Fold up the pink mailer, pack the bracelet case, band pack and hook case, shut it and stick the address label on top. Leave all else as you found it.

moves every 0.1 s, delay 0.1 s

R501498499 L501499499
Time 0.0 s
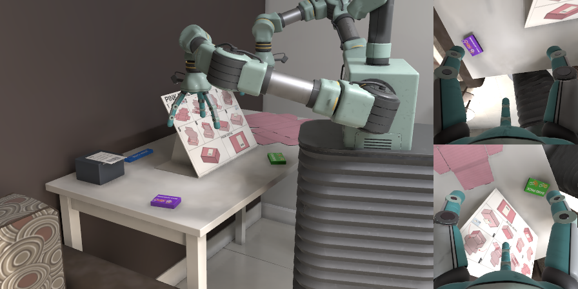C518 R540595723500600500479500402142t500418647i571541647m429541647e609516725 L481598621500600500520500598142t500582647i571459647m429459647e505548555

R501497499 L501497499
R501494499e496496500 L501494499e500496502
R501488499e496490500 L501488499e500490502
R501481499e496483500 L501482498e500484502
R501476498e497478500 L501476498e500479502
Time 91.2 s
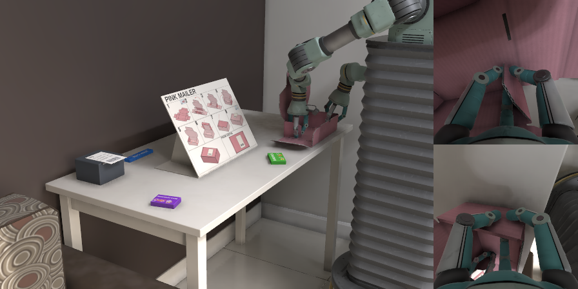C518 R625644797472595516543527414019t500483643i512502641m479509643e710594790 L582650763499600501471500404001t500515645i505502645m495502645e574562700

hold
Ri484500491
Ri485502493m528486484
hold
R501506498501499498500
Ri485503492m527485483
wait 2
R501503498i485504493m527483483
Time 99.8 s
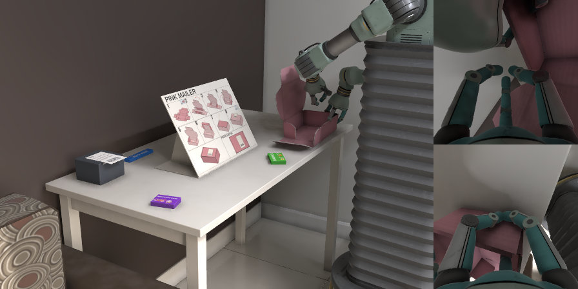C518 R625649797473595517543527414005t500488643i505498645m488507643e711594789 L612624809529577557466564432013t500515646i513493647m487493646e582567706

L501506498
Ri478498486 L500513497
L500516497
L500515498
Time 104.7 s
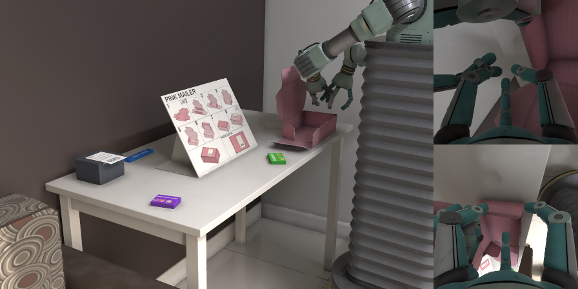C518 R627625797471595515542526413072t500456646i539523647m462522647e710591794 L612623806528579555467561428028t500523646i518489646m481489647e582566706

R506488519490499511500t500499500 L475497440478484507500i523487498e471477483
R506488519490500512500t500502500 L473498439477484506500i501496500
R505487520490500512500t500503499 L473498439476484506500i491502502
R503486522491501512500e521492505 L476505441475485506500i490509502
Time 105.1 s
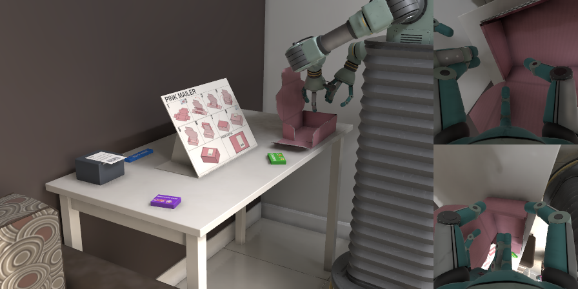C518 R628622803459591503540521411077t500454647i539522647m460528647e719587798 L604623787513592537478539410078t500544647i544470646m463478647e573560700

R501487519490500512500m501496500e517494503 L481509448476485506500i494505501
R498488518490500512500m501499500e512496501 L487519459476485506500i498502500
R496488518490500512500 L492527469477486505500
R493487517491501511500 L496534481483491503500
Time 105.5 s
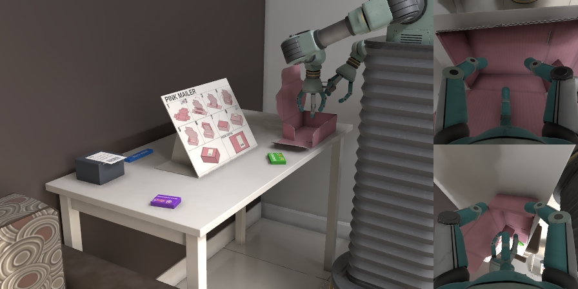C518 R628617810447584493537516409073t500455646i539522647m461522647e726585800 L597628769503599511494511401072t500544647i538478647m462478647e568554698

R490487516492501510500 L498537489491495502500
R487486515492501509500 L500539494
R484486514492501509500 L500537496
R481486513492501509500 L500531498
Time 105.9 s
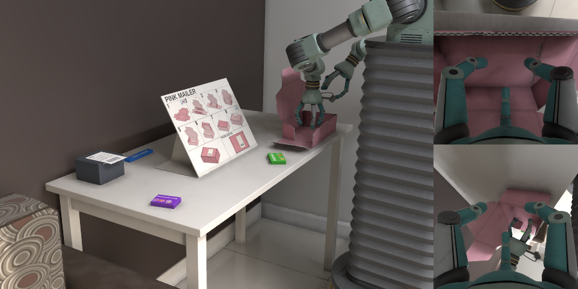C518 R624613816437576486535511407073t500455646i539522647m462522647e726583801 L596641765500600500500500400072t500544647i539478647m462478647e573558702

R479486513492501509500e480503502 L500525498
R477486513493501509500 L500519499
R478487512493501509500 L501515499
R484490508 L501513499
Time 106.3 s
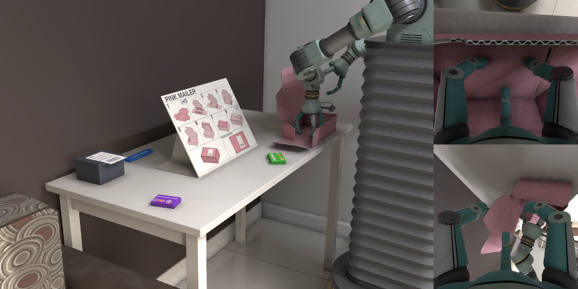C518 R617608821429568480533506406073t500455646i539522647m462522647e721584802 L596650765500600500500500400072t500544647i539478647m462478647e577564702

L501513498i500499500
L501513497i500498501
Li500497501m500498501
Lm500497501
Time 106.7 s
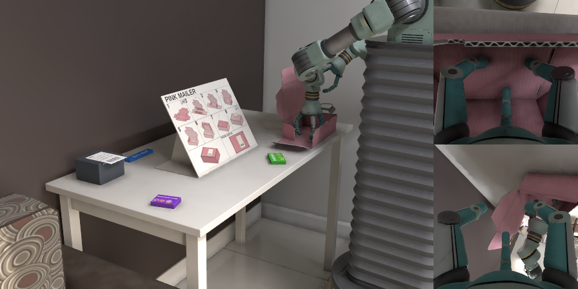C518 R614606822427564478532505405073t500455646i539522647m462522647e717584803 L596650766499600501500501400072t500545646i538480646m461480646e578565703

Li500496502
Lt500499501m500496501
R497500500 L500513496i500495502
R484501502 Lm500495502
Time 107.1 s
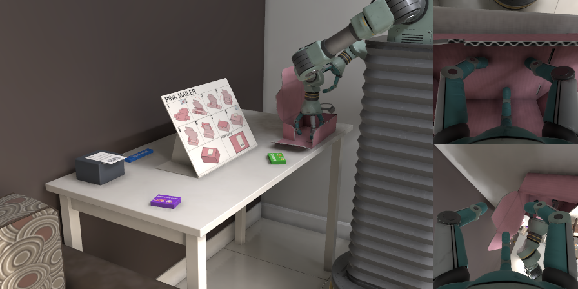C518 R614607822427564478532505405073t500455646i539522647m462522647e717584803 L596650766500600500500500400072t500545646i538480646m461480646e578565703

R470502503499500500500 Li501494502
R465501498499503500500 Lt500499501m500495502
R470501489498507499500 Lm500494502
R479501476498513499500e488516480 Lt500498501i501493503
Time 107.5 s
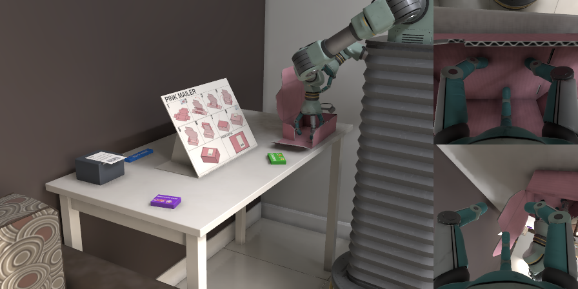C518 R605607823426564478531504405073t500455646i539522647m462522647e710584803 L596650766500600500500500400072t500545647i538480646m461480646e578565703

R485501467497518499500e494522471
R490500467497519500500 Li501492502m500493501
R493499472497519500500 Lm500493501
R496500478496520500500
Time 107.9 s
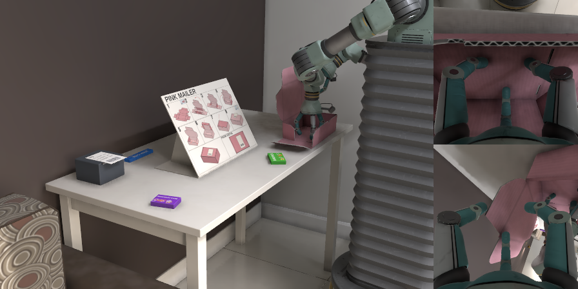C518 R600608813424564491512500401073t500455646i539522647m462522647e707590795 L596650765500600501500501400072t500544647i538479647m462479646e578565703

R497501480494523500500 Lt500499500i501492501
R498501480493526500500m499500500e489524452 Li501492502m500493502
R497501478492528501500t500502500i499499500m501498500
R495501476491530502500t500507500i493496499m506495499 Lt500499500i501491502
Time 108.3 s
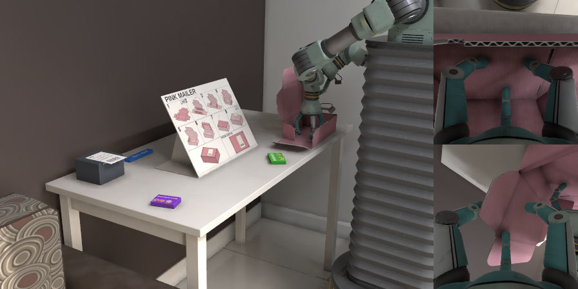C518 R600608807424564508485494401075t500452646i539522647m463522646e705597784 L596650765500600501500501400072t500544647i538479646m462479646e578565702

R494501477490530502500t500511499i487493498m512492498
R494501477489527499500t500512498i486492497m513493497 Lm499492501
R494500478489523497500t500506499i495497499m505497499 Li501490501
R493498478490517495500t500507500i497498500m503498500
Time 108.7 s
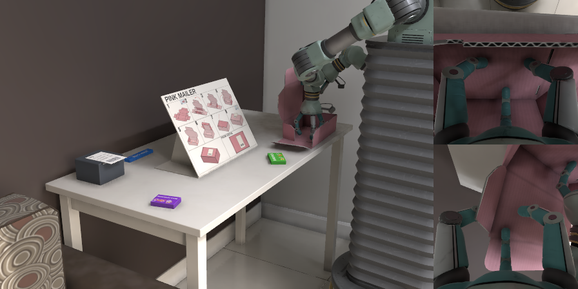C518 R598608800428565525454483413051t500460646i526515644m475515644e698604763 L596650765500600501500501400072t500544647i538479647m462478647e578565702

R492497479492511494500t500496501i513507502m486508502
R493498484494506495500t500495501m485509502e480497487 Lt500500501
R497499492497501497500t500495500m484510502e494498504 Li502490502m499492502
R507501509502495501500t500499500m488507501
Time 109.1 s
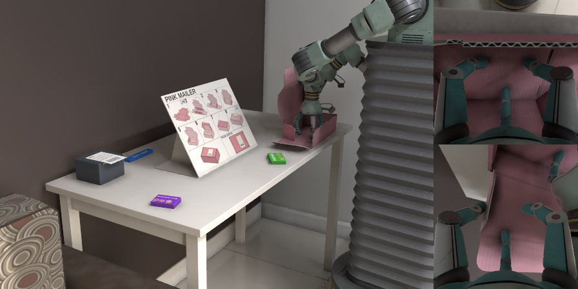C518 R596607794436571529441479422070t500453647i536521646m465520646e687604752 L596650765500600501500501400072t500544646i538478646m462478646e578565702

R519502523506487503500t500501500 Lt500501501
R533502528509480505500t500503500m494503500 Lt500501500
R540500523509477505500m497501500 Lt500502500
R532499513507482504500m504498500 Li502490501m499492501
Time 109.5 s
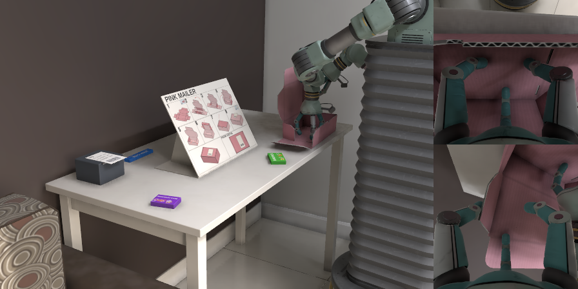C518 R603608800430567523454483413079t500454647i538522646m456526647e697604763 L596650765500600501500501400072t500544647i538478647m462478647e578565703

Rm506497500
R504499501501496501500t500501500m505497500 Li502489502
Rm503498500
Lm498491502
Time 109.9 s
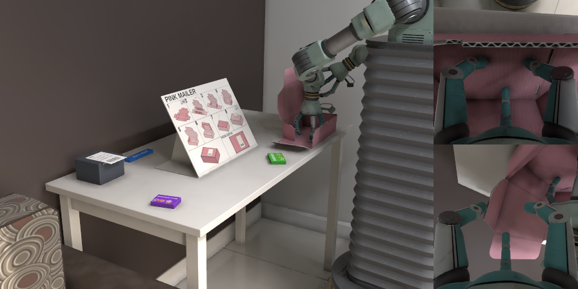C518 R609607802425564517466486407074t500455647i539522646m460523647e712602772 L596650765500600501500501400072t500544646i539478646m462478646e578565702

Lt500502501i502489502
hold
Li502488502
R500500501
R500500502
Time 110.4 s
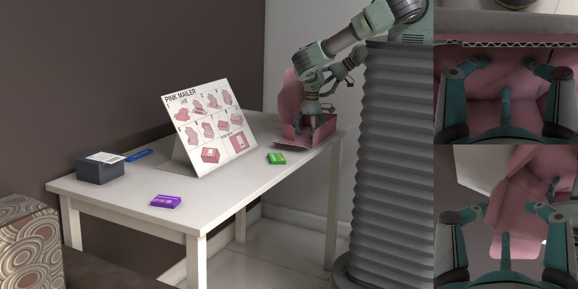C518 R609607802425564517466486407073t500455647i539522646m461523647e712602772 L596650765500600501500501400072t500544647i538478647m462478647e578565702

Li502488501
Lt500503501
hold
L501514498
Lm497490501
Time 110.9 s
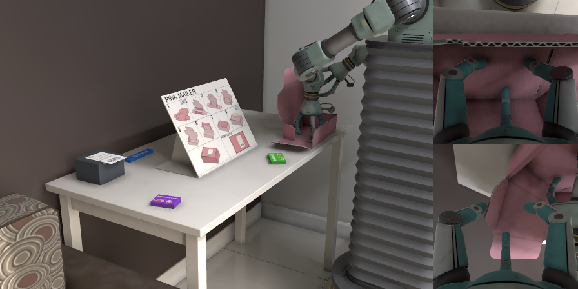C518 R609607803425564517466486407073t500455647i539522646m461523647e712601773 L596650765500600501500501400073t500544647i539476647m462478647e578565702

Re503498505
Re510492520 Li501494502
Re516485535 Lt500500501i501499501m500496501
R500499500e518480543 Lt500494499i495507499m507505499
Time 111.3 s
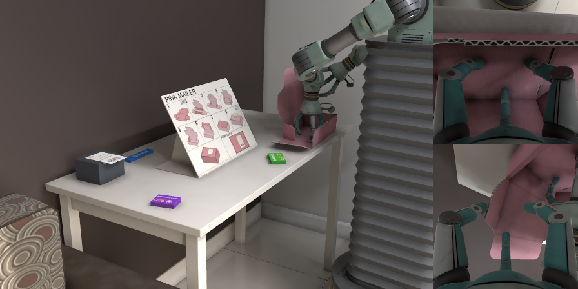C518 R609607803425564517466486407073t500455647i539522646m461523647e713601774 L596650766500600501500501400078t500545647i540472647m461476647e578565703

Re516477545 Lt500488498i487512498m514510497
Re513475544 Lt500481496i479517495m522515494
Re511473542 Lt500480496i479516495m520513494
Re508472540 Lt500486498i486511498m506504499
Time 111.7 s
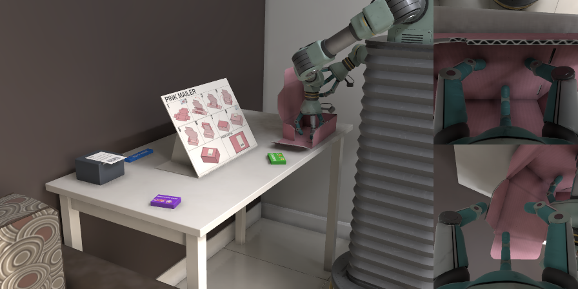C518 R609607803425564518466486407073t500455647i539522646m461523647e719594789 L596651766500600500500500400063t500544646i535477645m472483644e579565703

Re505471538 Lt500494501i501501502m495497503
R503501498e506475530 L500504500t500497501i506497503m491495504
R509502497 L500493499t500502502i513493504m487492504
R515503494 L499479498t500508502i519489504m481489504
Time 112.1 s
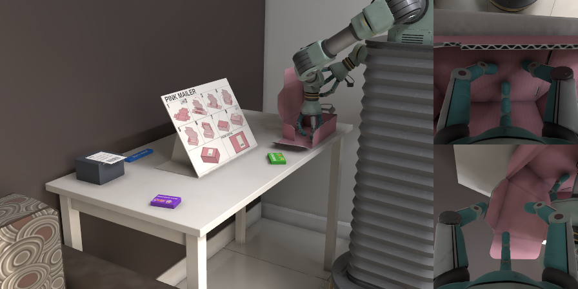C518 R609607803425564518466486407073t500455647i539522646m461523647e721584802 L596651765500600497500497400044t500539645i522488643m478487643e579565704

R518502491 L499463496t500510501i519489503m481489503
R515503487498503497500 L498451492
R509506483494507491500 L498449485
R501511481490513483500 L497455475m498499500
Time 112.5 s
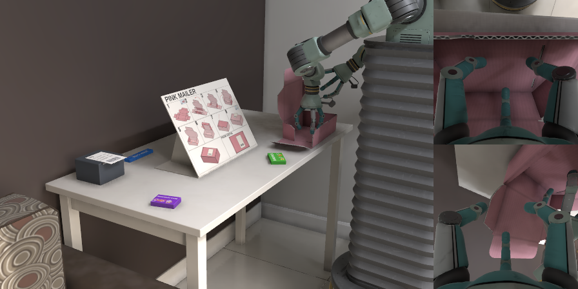C518 R614609801426565517466485407073t500455647i539522646m461523647e726583802 L596642764500600500500500400079t500548646i541476647m459476647e574560701

R494514479487517478500 L495464466
R490515478486519475500 L494475456
R489515477485519475500 L493485448
R489515477486519474500 L492495442500502499500
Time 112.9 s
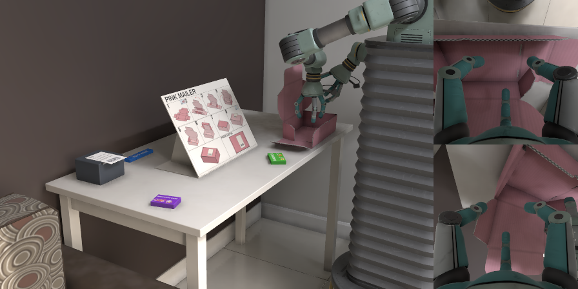C518 R614614794445581518447482417073t500455647i539522646m461523647e711588798 L594629755499600500500500400083t500549646i543475647m457475647e564552693

R490516477486519474500 L490502439501504499500
R488520479486519474500 L490506447502505499500
R485527483486519474500 L491506463502505500500
R484536488487517478500 L494506479501505500500
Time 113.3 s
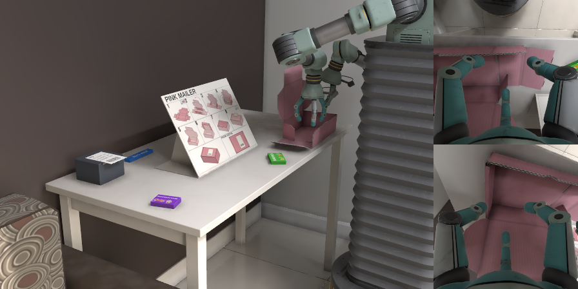C518 R611621787475596512425489434073t500455647i539522646m461523647e689590792 L591628735500600502497502400083t500549646i543475647m457475647e558551675

R486542493490513483500e464500480 L496505488501504500500
R491546496494508490500 L497504490501504500500
R497547498497504495500 L498503490501504500500
R500543499 L498503489501504500500
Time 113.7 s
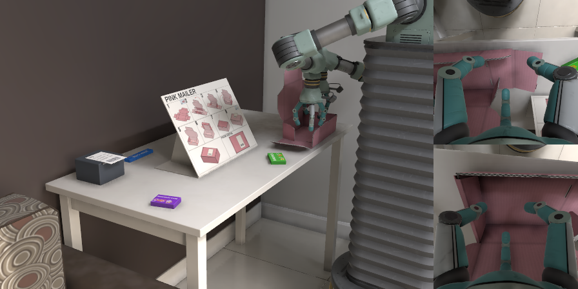C518 R606634783499600501414499449073t500455647i539522646m461523647e676589786 L589630729501600503491503400083t500549646i543475647m457475647e557552667

R502536500 L497503489501504500500
R501527500 L496503489502504500500
R501520500 L496503489502504500500
R501516500 L493508482503507500500
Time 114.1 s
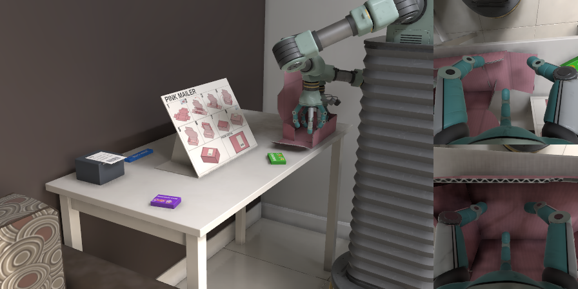C518 R606648783500600500413500450073t500455647i539522646m461523647e676592783 L587632725501600505487505401083t500549646i543475647m457475647e557552662

R501513500 L487516468504511499500
R503514499 L488520469504512499500
Rt500501500 L496517486503506500500
Ri499502502 L506512509502500500500
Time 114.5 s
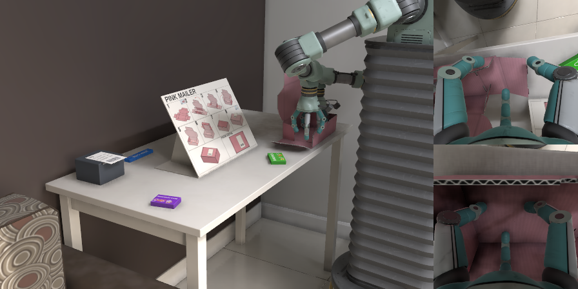C518 R605650783499600501413500450073t500454646i539521645m462521646e676592782 L584636717503600509476509403083t500549646i543475647m457475647e558554651

Rt500502500m499502501 L513509522500495500500
Rm499503501 L508507525498493500500
Rt500503500i499504502 L495504524494491501500
Rt500504501m499504502 L483501524492490502500
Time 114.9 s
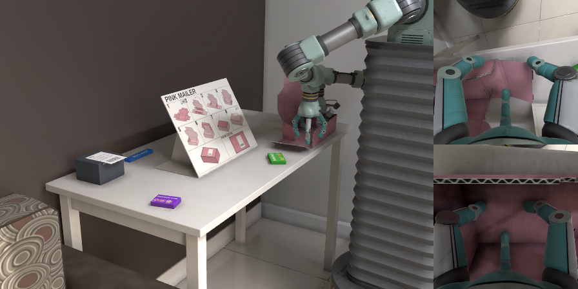C518 R605650783499600500413500450073t500454646i539520645m462520646e675592782 L587640721502599510478510403083t500549646i543475647m457475647e560557655

Ri499504503 L479499529492491502500
Rt500504501i499505503m499504502 L486498536494499501500
R504514500 L494498545497511501500
Rt500504500i498506502m498505501 L503499551499522500500i499497500
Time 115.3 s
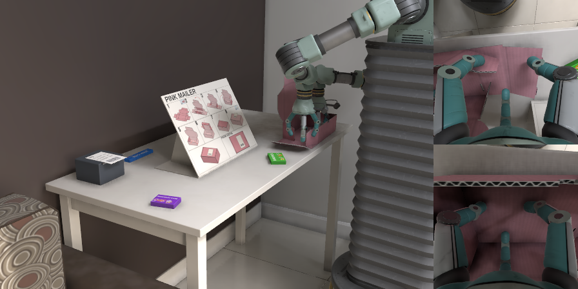C518 R605650783500600500413500450073t500454647i539520646m462521646e675591782 L581641730500600501488501401083t500549646i544477647m457475647e560557667

Rt500505500 L511499553500528500500i499496500
L514499546500525500500i500495500
Ri498506502m498505501 L513499532500518500500
Rt500505500i498506502m498505502 L509499520500511500500i502496500
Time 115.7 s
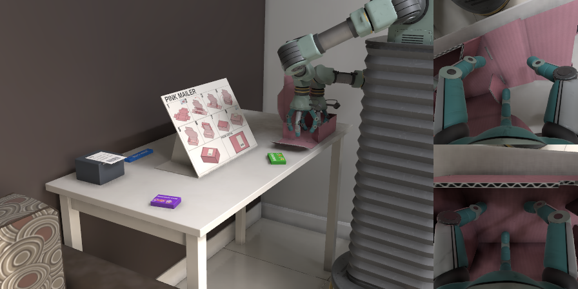C518 R605650783500600500413499450073t500455647i539521646m462521646e675591782 L583641746500600500461500408081t500549646i541476647m457477647e563557683

Ri498507502m498505502 L506499513500508500500m500498500
L500498502
Rm497506502 L491495485500503500500i502499500m499498500
L482490467501501500500i503500500
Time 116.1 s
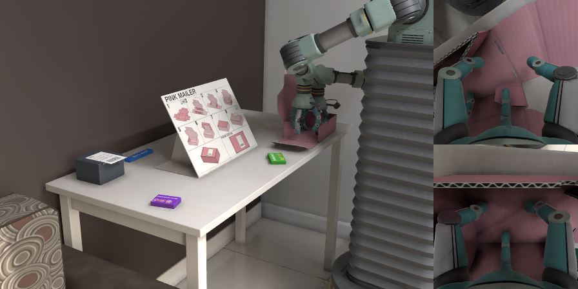C518 R605650783499600500413499450072t500456647i539522646m462522646e676591782 L585640751500600500451500413082t500549646i542473647m458476647e565557689

L476482455503501499500
Ri497507502m496505502 L475475450506500497500i502501500
L474470447510500494500i500501500
Rm495506501 L479474455510500494500i499501500m500501500
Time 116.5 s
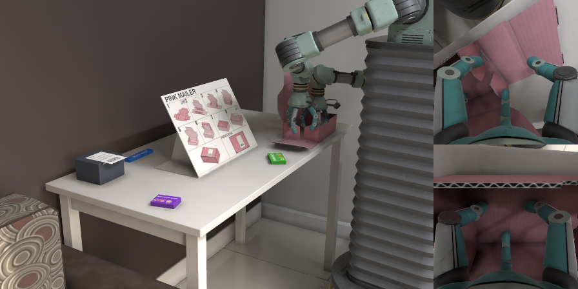C518 R605650783499600500413499450072t500456647i540522647m463522647e676592783 L579635739501600503450503413084t500549646i544474647m457474647e559553674

Ri496507502 L487484471i499501500
hold
L499499500500500499500
hold
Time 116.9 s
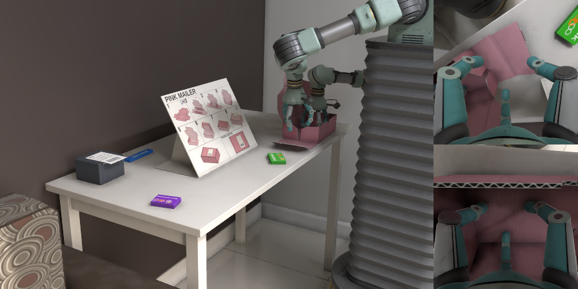C518 R605650783499600499414499450072t500456647i539522647m462522646e676591783 L573629727506599512450514414084t500549646i543475647m457475647e556549655

Rm494506502
Rt500503501
L499500496505498498500t500495501i496503500m504502500
Rt500502500i496507501 L497502488513494494500
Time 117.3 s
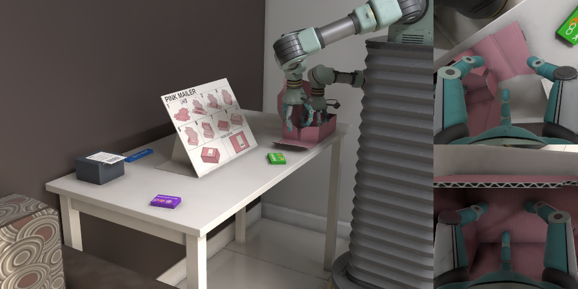C518 R605650783499600499414499450072t500456647i539522647m463522647e676591783 L573629727507599512451514414084t500549646i543475647m457475647e556549655

Ri495507501 L494503480521489491500t500495500i496503500m504502500
Rm493506501 L493504475525487490500t500499500i499501500m501501500
L493503475527487489500t500494499i493504499m507504499
L493504476527487489500t500499500i497501500m503502500
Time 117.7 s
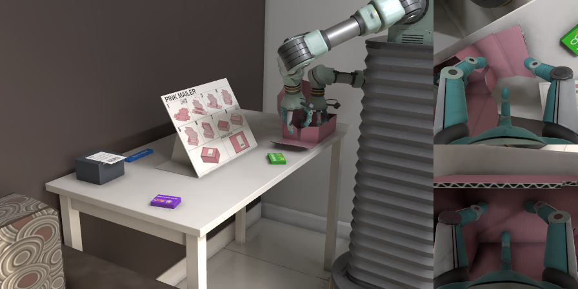C518 R605650783499600500414499449072t500456647i539522647m462522647e676592783 L572630723513594532461534414074t500544647i539478647m461477647e559551638

Rt500502500m493507501 L493506480524488491500t500494499i493504499m507504499
L495511487518491494500t500501500i501499500m499499500
L498517495511494496500
Ri495508501 L501523501
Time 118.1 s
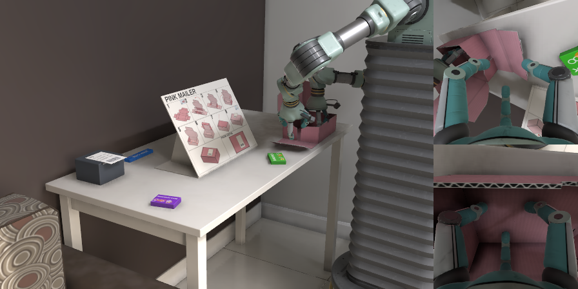C518 R605650783499600500414499449072t500456647i539522646m462522646e676591783 L570631716516580558478561424063t500540646i534480646m466480646e566551620

Rt500501500m492507501 L502526504
L503528505
L506523510501501500500
L511514519502501500500
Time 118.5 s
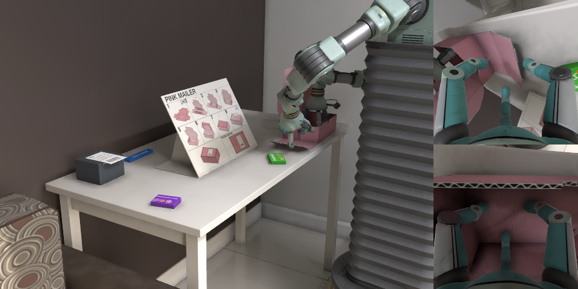C518 R605650783499600500414499449072t500456646i539522646m462522646e676591783 L571640716517576562481564426068t500542646i537479646m463479646e568556622

Rt500501501m492508502 L515505527503502499500
Ri494508502 L517501531503503499500
L518500532503504499500
L518499533502505500500
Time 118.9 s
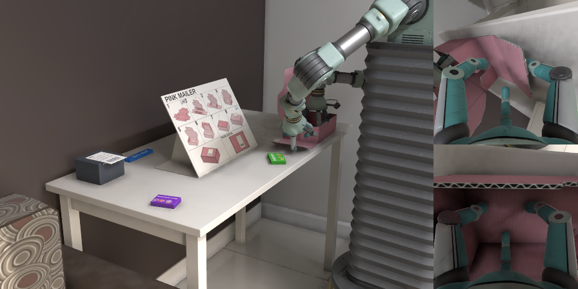C518 R605650783499600500414499449072t500456647i539522646m462522646e676591783 L575643723518574564480567428069t500542646i537479646m463479646e568562627

L518499533501506500500
Rt500501500 L517499533500507500500
Rm495505501 L515496529499508500500
Ri497504501m496504501 L511488522499510500500
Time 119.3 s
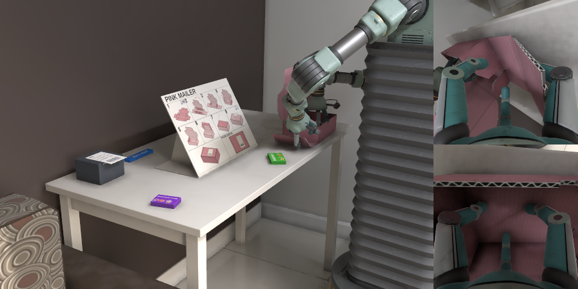C518 R605650783499600500414499449076t500455647i537525647m459525647e675591783 L581643734523573564475568431069t500543646i537479646m463479646e568566635

Rm497503501 L508481517497510501500
Rt500503500i498503501m498502501 L507477515495509502500t500498500
L510477519491507504500
Rt500504500i499501502m499501501 L514479525487506507500t500497500
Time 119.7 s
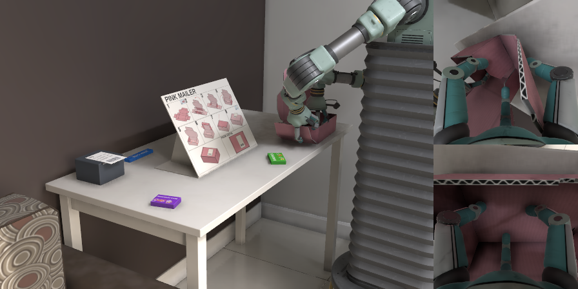C518 R605650783499600500414499450077t500454647i535528646m458525647e675591782 L584639740529575559467566432070t500544647i537479646m463479646e565564642

Ri500500502m500501501 L516482530484505509500i497502500m503502500
Rt500505500i501499502m500500501 L518487533482503510500t500493499i492505499m508505499
Ri502499502m501500501 L515492528485501509500t500489498i488507498m512507498
Rt500505500i502498502m502499501 L509496518490500506500t500498500i503498501m497498501
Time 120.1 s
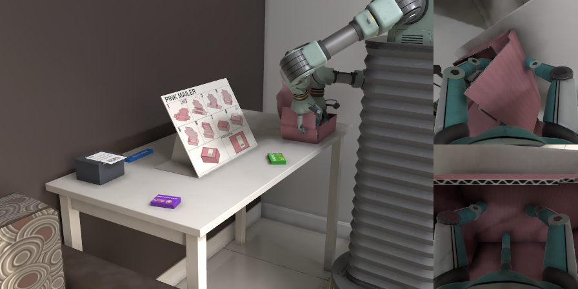C518 R605650783499600500413499450077t500454647i534528646m458525647e676591782 L589633748525586544458551425066t500544647i534481646m466480646e561561657

Ri503497502 Li507496501m492496501
Ri503496502m503498501 Li508495501m490495501
Rt500506500i504496502 Lm496498500
Ri504495502m503497500 Lm499500500
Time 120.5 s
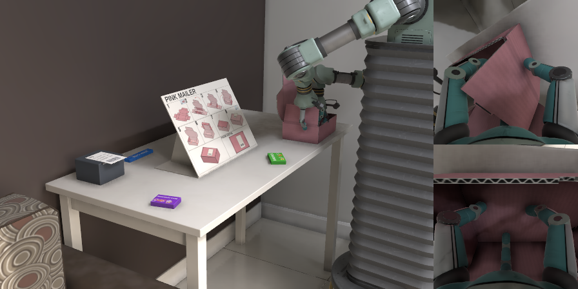C518 R605650783499600500413499450076t500454647i535527646m459525647e675592782 L591633752521591537455542421068t500544647i535480647m464479647e561560666

Ri504494502m504497500 Lm501500500
Ri505494502 L500497499i493504500m507504500
Rt500507500i505493502m504497500 L499492495t500497499i497502499m503502499
Ri506493502m505497500 L496483485502500499500t500490498i490506498m510506498
